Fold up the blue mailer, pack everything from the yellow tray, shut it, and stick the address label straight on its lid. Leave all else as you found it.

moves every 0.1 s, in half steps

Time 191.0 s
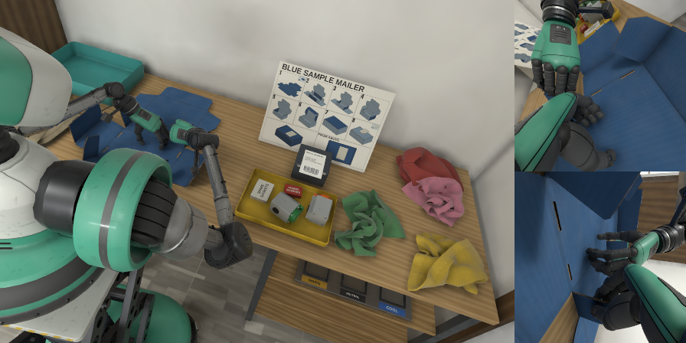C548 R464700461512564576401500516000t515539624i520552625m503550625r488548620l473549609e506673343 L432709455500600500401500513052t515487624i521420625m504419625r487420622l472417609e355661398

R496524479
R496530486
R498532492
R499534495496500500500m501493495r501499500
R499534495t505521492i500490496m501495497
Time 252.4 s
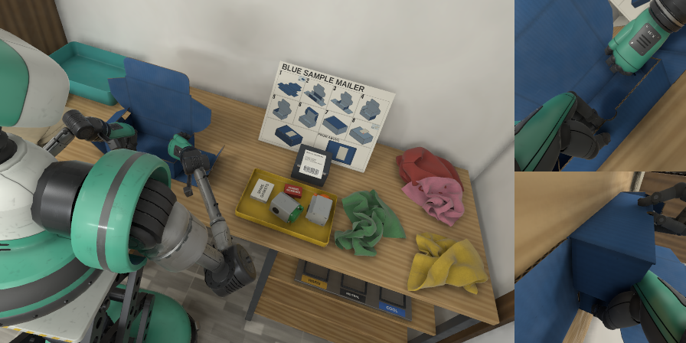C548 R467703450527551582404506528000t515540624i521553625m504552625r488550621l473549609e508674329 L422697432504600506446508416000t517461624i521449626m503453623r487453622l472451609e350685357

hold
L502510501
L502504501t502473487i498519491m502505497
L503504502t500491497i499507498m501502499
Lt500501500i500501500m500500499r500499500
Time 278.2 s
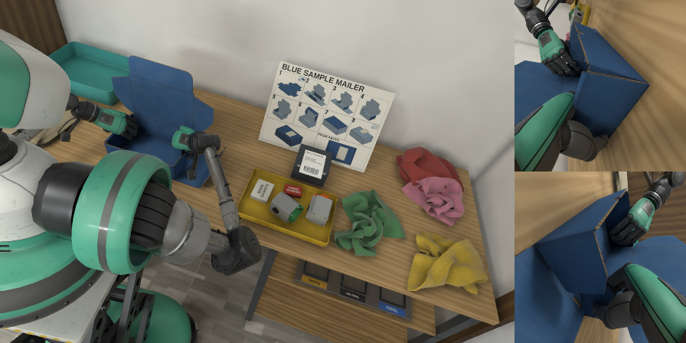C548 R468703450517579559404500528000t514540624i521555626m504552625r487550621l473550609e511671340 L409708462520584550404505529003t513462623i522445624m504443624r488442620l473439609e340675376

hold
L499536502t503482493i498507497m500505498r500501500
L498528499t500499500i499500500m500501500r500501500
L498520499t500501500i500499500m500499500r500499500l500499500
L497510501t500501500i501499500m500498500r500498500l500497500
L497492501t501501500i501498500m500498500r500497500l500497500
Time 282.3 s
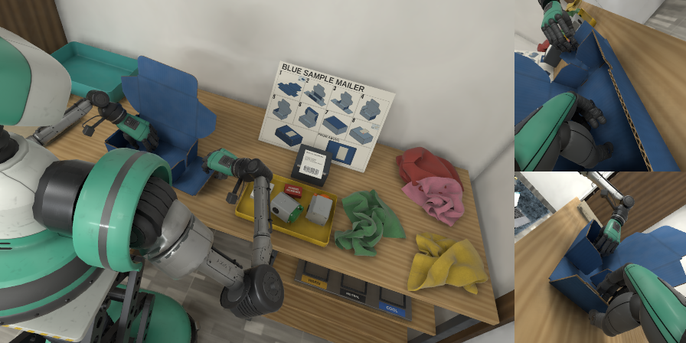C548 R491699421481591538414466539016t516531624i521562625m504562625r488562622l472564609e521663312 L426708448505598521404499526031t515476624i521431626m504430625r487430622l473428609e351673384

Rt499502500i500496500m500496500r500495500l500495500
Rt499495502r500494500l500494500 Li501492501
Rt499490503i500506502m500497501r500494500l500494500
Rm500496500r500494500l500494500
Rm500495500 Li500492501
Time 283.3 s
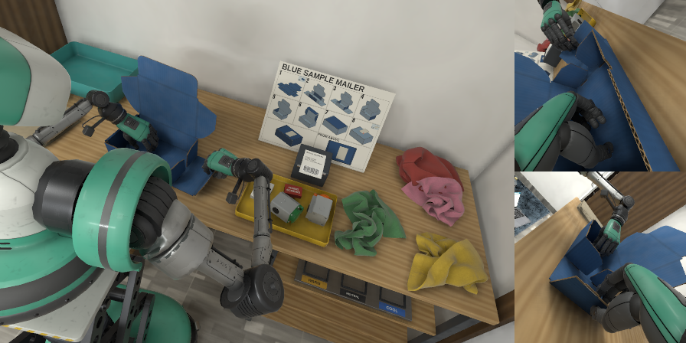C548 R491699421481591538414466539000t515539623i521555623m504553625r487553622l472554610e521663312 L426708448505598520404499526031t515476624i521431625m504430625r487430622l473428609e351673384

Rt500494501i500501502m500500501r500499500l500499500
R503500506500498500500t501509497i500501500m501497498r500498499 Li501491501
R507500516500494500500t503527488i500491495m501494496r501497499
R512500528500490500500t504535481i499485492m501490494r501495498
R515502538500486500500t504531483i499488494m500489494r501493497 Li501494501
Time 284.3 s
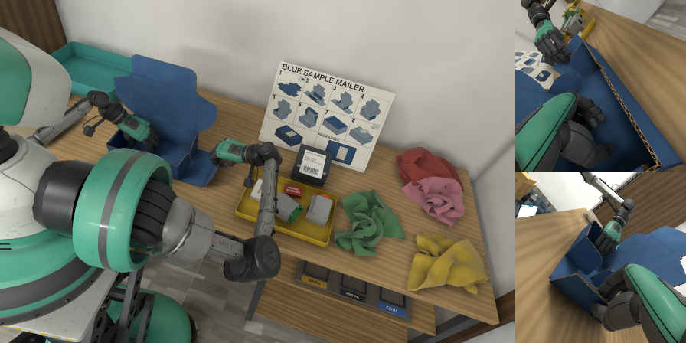C548 R495699432475590535409466524000t516541623i521553623m504553625r487552622l473553609e520664332 L426708448505598521403499526033t515476624i521426626m504430625r487430622l473428609e351673384

R505500524500494500500 L512508502499484502500i501502500
R502500513 L512514500501486503500i501501500
R499498506498500499500 L504520500
R493486505498500492500 L498522499
R484472507496502484500
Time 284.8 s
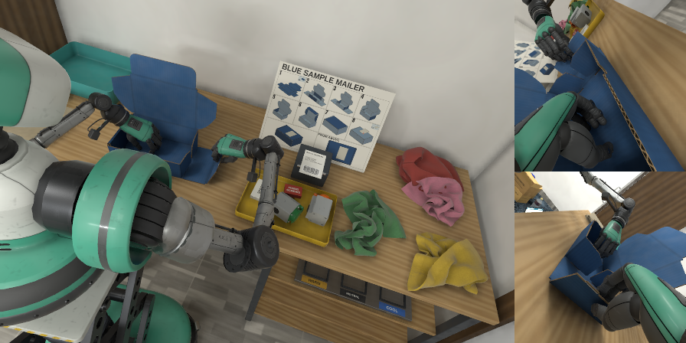C548 R496698436475591533407468520000t516541623i521553623m504553625r487552622l473553609e520663337 L429708448504598521402500517029t515476624i521434625m504430625r487430622l473428609e352674383

R472458509495502476500 L495520501i500494501
R462452510494502474500 Li501493502
R454452513493500473500 Li501492502
R450456515493502473500 Li501492502
R453464514495502476500i499490495r502492496l501497499 Li501491502
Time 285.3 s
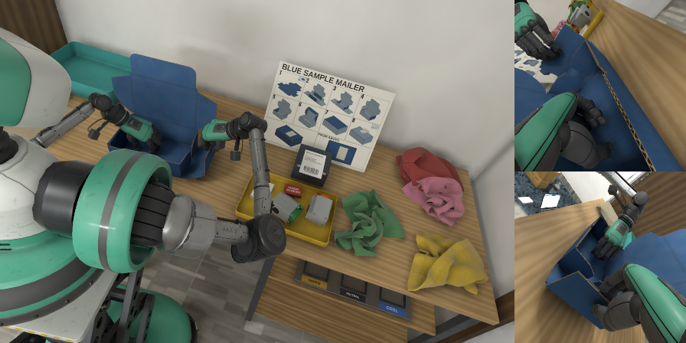C548 R487687438497596528403491521000t516540623i521552623m504552625r487553622l473555609e523658342 L428709448504598521402500517029t515476624i521434624m504430625r487430622l473428609e352674383

R458474513497502482500t502524489i499493497m501492496r501493497l500498499 Li501490502
R473486510499502490500t501509497i500498499m500497499r500498499l500499500 Li501489502
R489496507499502497500t500499500i500501500m500501500r499500500l500499500
Ri500502500m500501500r500501500l500500499 Li501489502
Rt500499499i500502500m500502499r500502500l500502500 Li501488502
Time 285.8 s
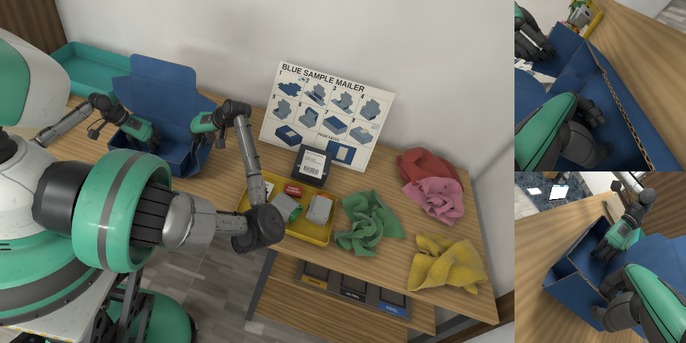C548 R482683439507596526402501521002t516536624i521553623m504553625r487554622l473556610e522657347 L428709448504598521402500517029t515476624i521433625m504430625r487430622l473428609e352674383

R501502503t500500499i500503500m500503500r500503500 Li501488503
Rt500496500i501507501m500508500r500505500l500507500 Lt500501501
Rt499494501i500507502m500509501r501508499l500509499 Li501487502
Rt499494501r501507499l500506499 Li501487502
Rt499495501i500503501m500503500l499503500 Lt500500499i501486502
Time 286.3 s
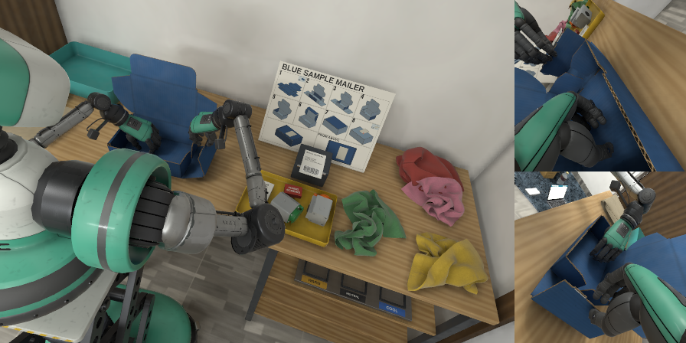C548 R482683439506596527402500522015t515531624i521561624m504562625r487561622l473565609e522657347 L428708448504598521402500518031t515477625i521432625m504430625r487430622l473428609e352674383

R502502504501500503500t499496501i500504501m500503500r500504500l499503500 Lt500500499
R512504502502500513500t500494500i500509501m500507500r500508500l500508500
R524508502505500524500t500499500i500503500m500503500r500503500l500503500 Li501486502
R532510504507500532500t500496500i500506500m500506500r500506500l500506500 Li501485502
R534510505508500534500t500499500i500502500m500502500r500501500l500501500
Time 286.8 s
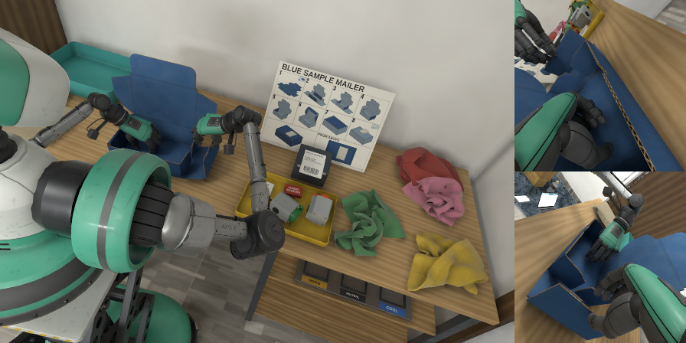C548 R485684439493595530403486521029t515524625i521568625m504569626r488570621l473572609e522658343 L428708448504598521402500518031t515476624i521432625m504430625r487430622l473428609e352674383

R531510506509500533500t500494500i500507500m500507500r500506500l500506500
R528510504509502533500t500499500i500501500m500501500r500501500l500501500 Li501484502
R523512504509502533500t500494500i500506500m500505500r500506500l500506500
R523514504508502534500t500498500i500502500m500501500r500501500l500502500
R520514505508500534500t500493500i500507500m500507500r500506500l500506500
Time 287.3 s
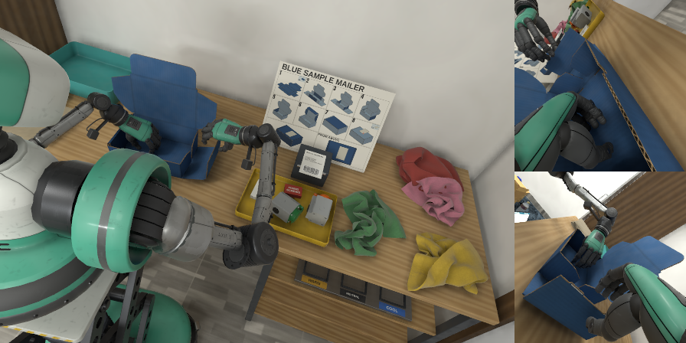C548 R490686440466586538412457520042t514518625i521575626m504575626r488576622l473578609e519664339 L428708448504598521402500518031t515476624i521432625m504430625r487430622l473428609e352674383

R518514505508500534500t501499500i500501500m500501500r500501500l500501500 Li501483501
R514516503508500534500t501494500i500506500m500506500r500506500l500505500
R511516504507502532500t500490500i500510500m500510500r500510500l500510500
R507510504505502519500t500485500i500515500m500515500r500515500l500511499 Li501483502
R502504504502500508500t500483500i500516500m500516500r500517500l500511497
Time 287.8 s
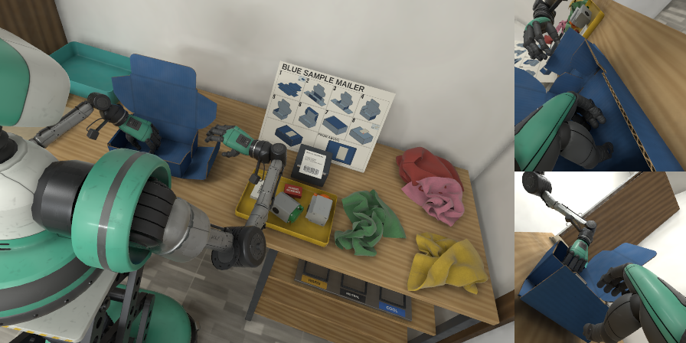C548 R492688441445571544427434516066t515507625i521588626m504588626r488588622l473590609e513669341 L428709448504598521402500518031t515476624i521431625m504430625r487430622l473428609e352674383

R502502504t500483499i500513500m500517500r500514500l500509496 Lt500497499i500494501
Rt500487498i500509499m500513499r500512500l499512494 Lt501492499i500501501m500502500
Ri500507498 Lt501487497i500504499m500503499
Rr500504500 Lt501489498i500503500
Lt499507502i501496502m500498501
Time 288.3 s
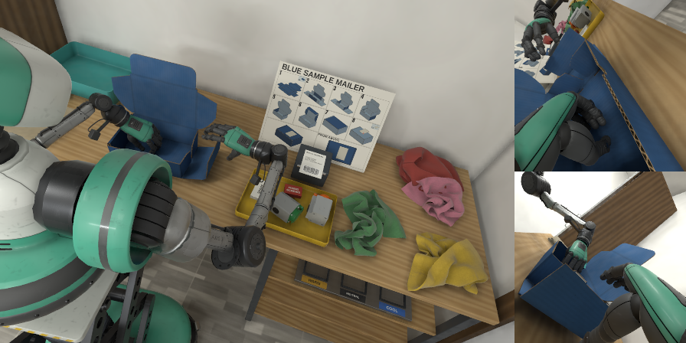C548 R493688441444571544428433516096t515488623i521605624m504606625r487606622l472602604e513669341 L429709448504598521402500518016t516465622i520435623m504433624r487430622l473428609e352674383

R481514505 Li501494502
R457532510 Lt499510502i501493503m500498501
R452550512 Lt500508501i501492502
R462554510e482514503 Lt500507501i501492503
R468532507503504499500 Lt500505501i501491503
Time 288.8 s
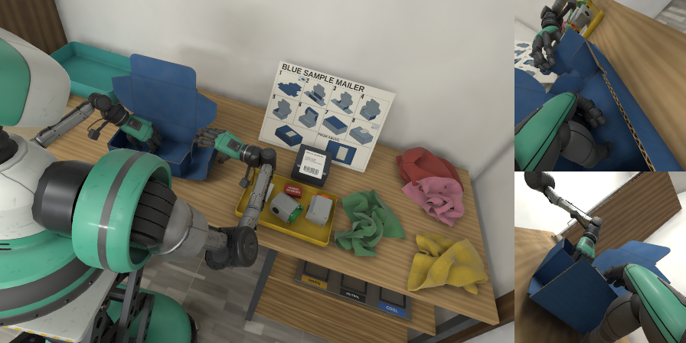C548 R485697442444571543427433516096t515488623i521606624m504606625r487607622l472602603e509671342 L428709448504598521402500518029t515476624i521433624m504430625r487430622l473428609e352674383

R468500507508508502500 Li501491502
R468472507509508505500 Li501490502
R472460509508506507500 Lt501499500i501490502
R471458511507504511500 Lt501499499i501489502
R471462511506504517500t501503501 Lt501498499
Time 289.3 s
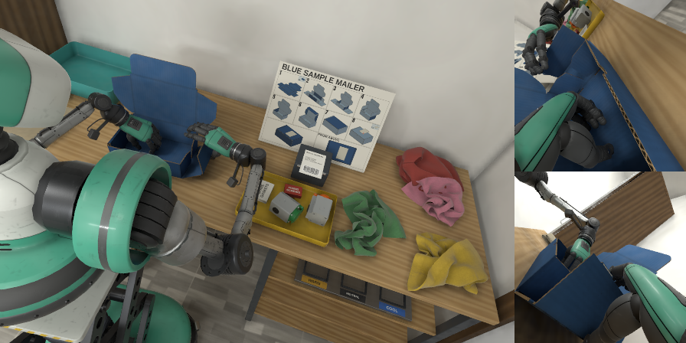C548 R477691444444565551431429515096t514485622i521606624m504606625r487607622l472602603e506674338 L428708448504598521402500518031t515478625i521433625m504430625r487430622l473428609e352674383

R470468513507504520500t501504501 Li501488502
R468472512507504520500 Lt500499500
R465476512506504517500t502505501 Li501487502
R465480512505504512500t502505502 Li501487502
R501476503502500501500 Li501486502
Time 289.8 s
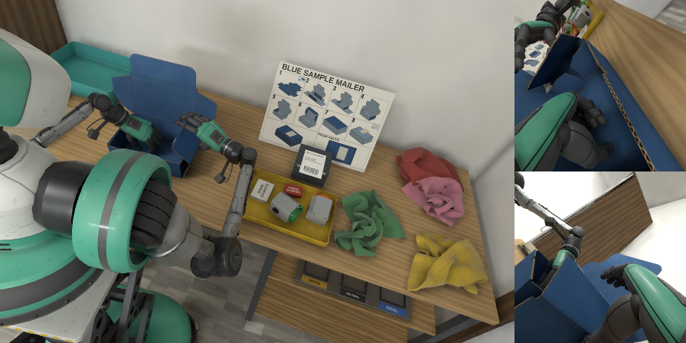C548 R469683447437554556442419514096t515487622i521606624m504606625r487607622l472603603e500678338 L428708448504598521402500518030t515476624i521432625m504430625r487430622l473428609e352674383

R549470491496494491500
R586470482491492483500t500504501e564462502 Li501486502
R594478480488492484500t499506501i500495501m500497500r500499500l500498501e564456502
R583488483490494485500t499502501i500493502m500494501r500495500l500496502 Li501486502
R566496489493494489500t499500500i500492501m500493500r500494500l500496502
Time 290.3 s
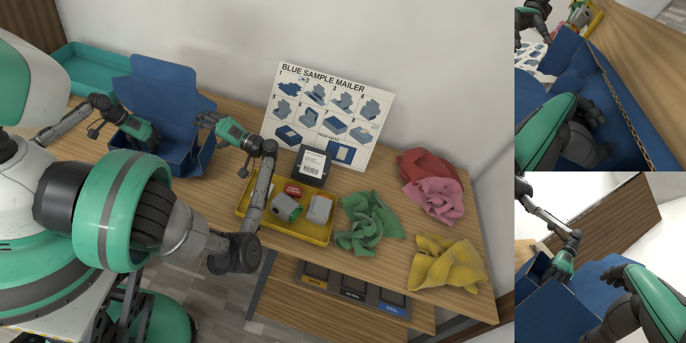C548 R486677442441564550433427515094t516493624i521601625m504603625r487604622l473599605e512670338 L428708448504598521402500518030t515476624i521432625m504430625r487430622l473428609e352674383

R547510495i500493500m500490500r500490500l500495502 Li501485502
R538518499497498498500i500494500m500488500r500489500l500494502
R526526499i500491500m500488500r500489500l499492502
R517532498i500487500m500488500r500489500l499493501
R506536501i500488500m500488500r500489500l499491500 Li501484502
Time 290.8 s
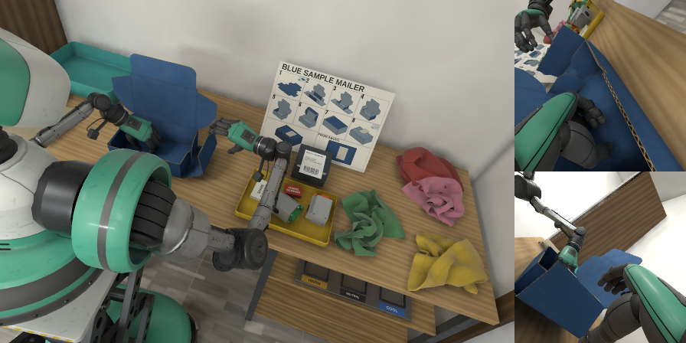C548 R495681440442567547431429515079t515492624i521587625m504586625r487588622l473584611e514668339 L428708448504598521402500518030t515476624i521432625m504430625r487430622l473428609e352674383

R501536503t500501500m500493500l499498499
R498526503t500512502i500498500m500500499r500495500l499499498
Rt500502500i500499500m500499500r500499500l500505499
Rt500504500i500495500m500496500r500496500l500498499 Li501483502
Rt500507499r500495500l500496500
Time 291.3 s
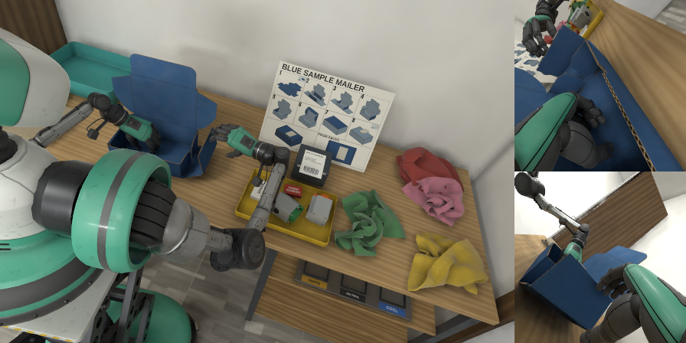C548 R495686440442567547431429515066t515498625i521579625m504578625r488579622l473582609e513669340 L428708448504598521402500518030t515476624i521431625m504430625r487430622l473428609e352674383

Rt500510499i500495500m500495500r500494500
Rt500510499i500496500m500496500r500496500l500495500
Rt500511500i500497500 Li502483502
Rt500514500l500498500 Li502482501
Rt500507500i500496500m500498500
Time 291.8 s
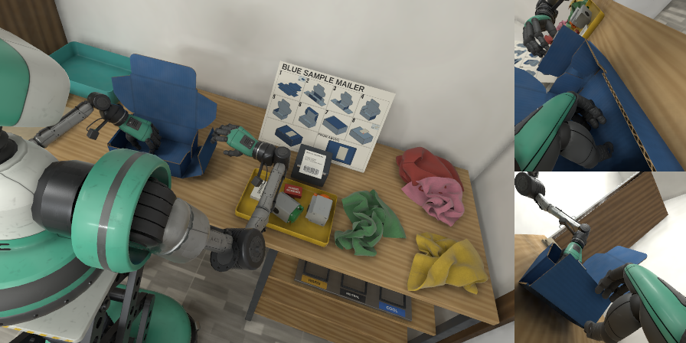C548 R495686440442567547431429515042t515515624i521572625m504572625r488573622l473574609e513669340 L428708449504598521402500518031t515476624i521431625m504430625r487430622l473428609e352674383

Rt500501500i500499500m500500501
Rt500503500
Rt501512498i500496499m500497499 Li501483502
R497512505t500501500i500501500m500500499
R490524506t500500501
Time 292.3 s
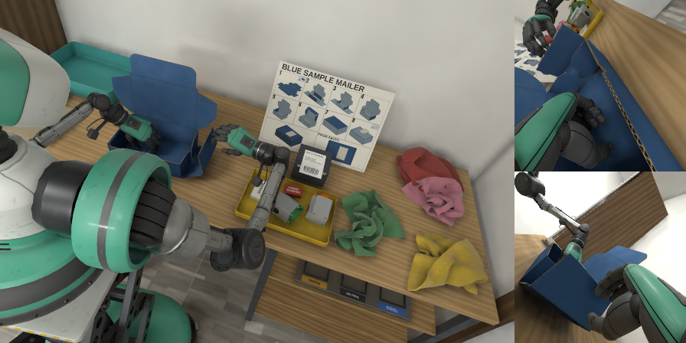C548 R494686440442567547431430515030t516525623i521569625m504570625r488573622l473575609e513669340 L428709449504598521402500518031t515476624i521430625m504430625r487430622l473428609e352674383

R483532506t499497501
R480530507
R472528509 Li501482503
R466524511
R464518511503504502500
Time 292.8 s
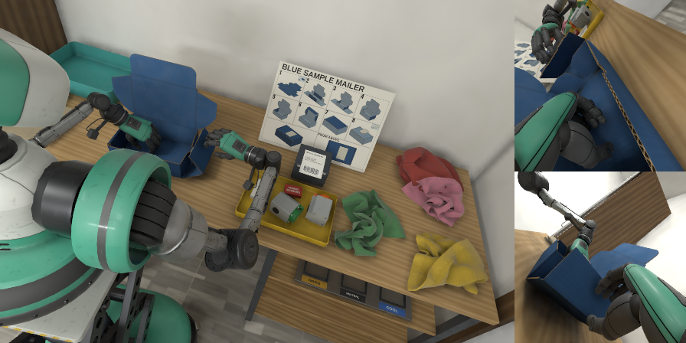C548 R488693442442567547431429515035t515522624i521572625m504572625r488573622l473575609e509672340 L428708448504598521402500518030t515476624i521431626m504430625r487430622l473428609e351674383

R464512511509508505500
R465500512514514503500e482520476
R465486517516516500500
R466480520514516496500 Li501481501
R462482522513516494500
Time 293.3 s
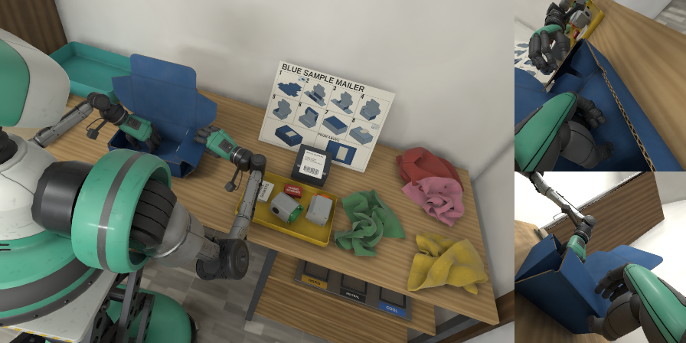C548 R479692445448561560433428515036t515521624i521572625m504572625r488573622l473575609e504676335 L428708448504598521402500518030t515476624i521431626m504430625r487430622l473428609e351674383

R460488521510514490500
R461494519510512487500
R468506519506510481500 Li502481500
R475518516503508474500
R484522512498504471500t501502500
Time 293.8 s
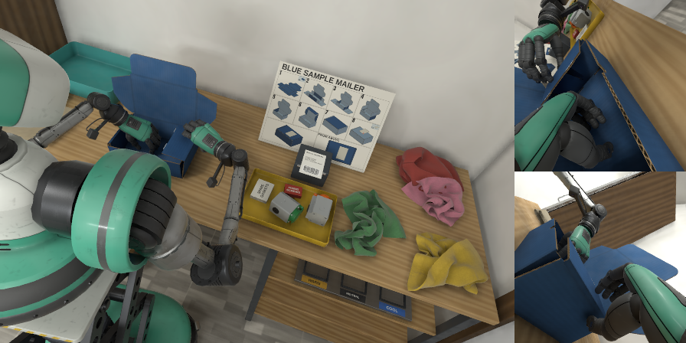C548 R470691450463563568424437517036t514521624i521572625m504572625r488573622l473575609e501678333 L428708449504598521402500518031t515476624i521430625m504430625r487430622l473428609e351674383

R489520507496502470500
R493518505495502469500
R494522503496502467500 Li501482502
R493524505496500467500i500499500
R493526505494500467500
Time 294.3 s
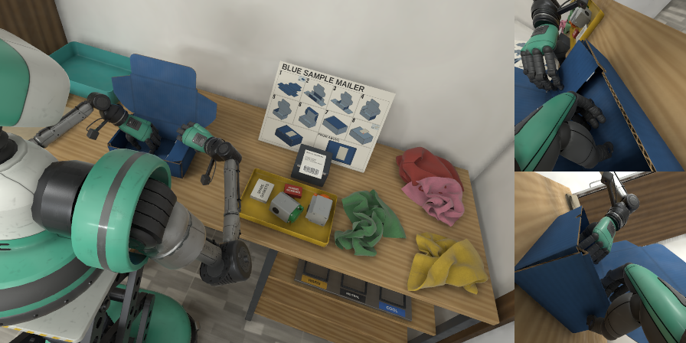C548 R468696450483573567410461520035t515522625i521573625m504572625r488573622l473575609e507675333 L428709449504598521402500517031t515476624i521430625m504430625r487430622l473428609e351674383

R495528504493500468500
R495530504496500470500
R496524502498500480500i500498500
R499514502 Li501483503
hold
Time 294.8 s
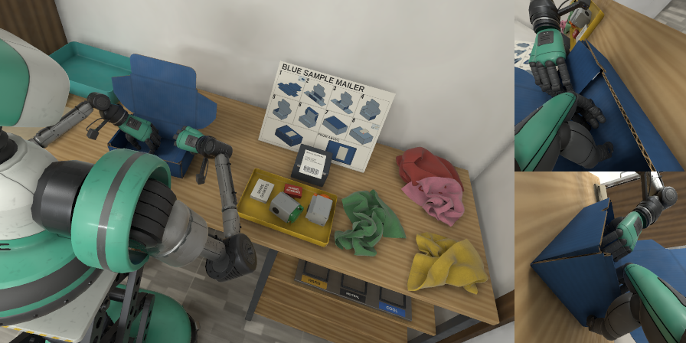C548 R468702450499577564404481521036t515522625i521572626m504572625r488573622l473575609e509673336 L428708449504598521402500518031t515476624i521430625m504430625r487430622l473428609e351674383

R502504504500500500500
R502502504
Li502482501
R503504502498500499500m500496501r500495500l500496500
R506506501497498498500i500499500m500491501r500494500l500490500
R511508501495498497500t501512497i500493498m500498499l500495500
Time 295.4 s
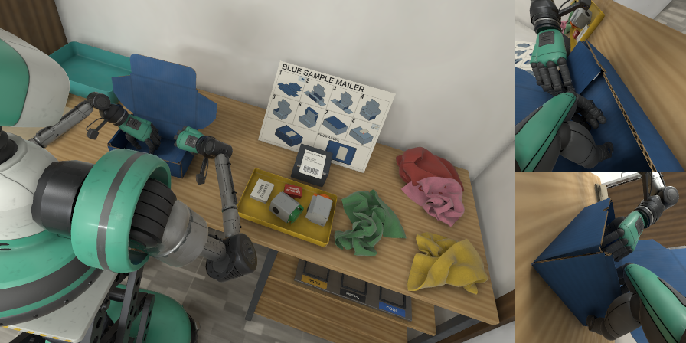C548 R468702450499577564404482521033t515522625i521572626m504568626r488569622l473570609e509673336 L428708449504598521402500518031t515476624i521431626m504430625r487430622l473428609e351674383

R513508501493498496500t502526492i500485496m500497497
R512510500493500496500t504537485i499479494m501494496
R507508500493500496500t504532487i499479494m501492497
R504506498t505529488i499478493m501490497r500497500l500498500
Ri500478493m500489497r500496500l500497500 Li501485500
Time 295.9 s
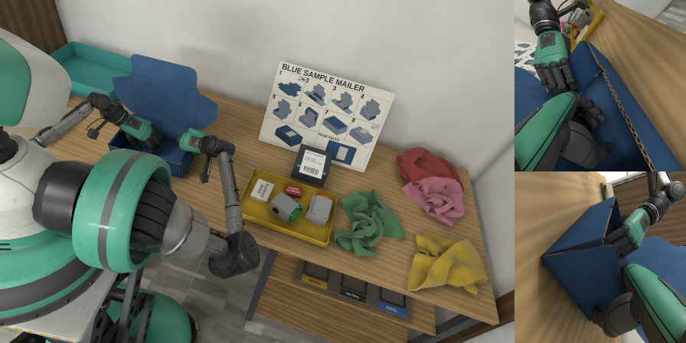C548 R471704450502580560403486521017t513535621i520567625m504566624r488567622l473569609e510672337 L428708449504598521402500518032t515476624i521428626m504430625r487430622l473428609e352674383

Rt506526489i500478493m500489497r500496500l500496500 Li501486500
Rt507527488i499479492m500489496r500496499l500496500
Rt507528487i499479492m500489496r500493497l500497500 Li501487501
Li501488502
R497500501
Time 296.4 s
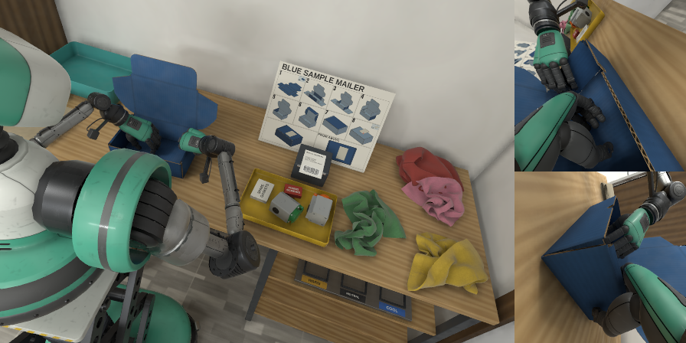C548 R471704450502580560403487521011t513536622i522562625m504562624r487562621l473563609e510672337 L428709449504598521402500518032t515476624i521428625m504430625r487430622l473428609e352674383

Li501489502
Rt508528487m501492496r501496499 Li501489502
hold
Li501489502
R496504500496498500500t508524490i497485494m500493497 Li501490502
R497512501490498497500t507519494i497487496m500494498
